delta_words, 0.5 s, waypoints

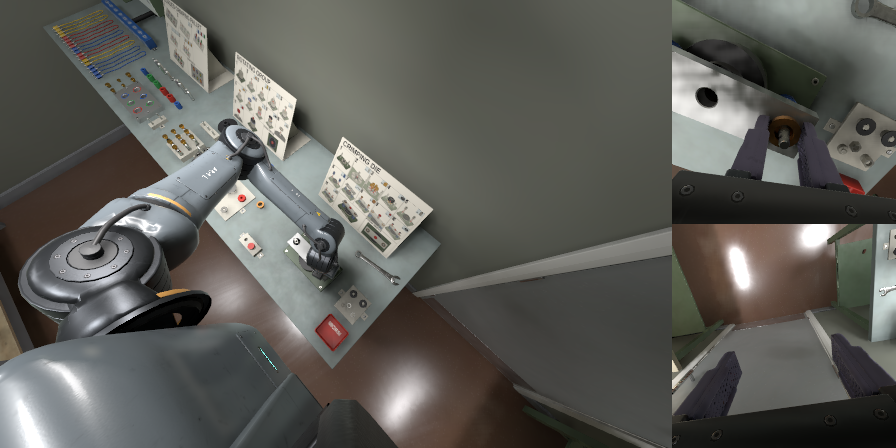R 495 319 -273, 0 100 0, -71 0 71, 94. L -40 821 138, 0 100 0, 87 0 -50, 32. Base. Head 45 69. Camera 930, 0 93 36, 100 0 0

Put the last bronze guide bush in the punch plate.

L up 6 open 10 B500500500 E499500
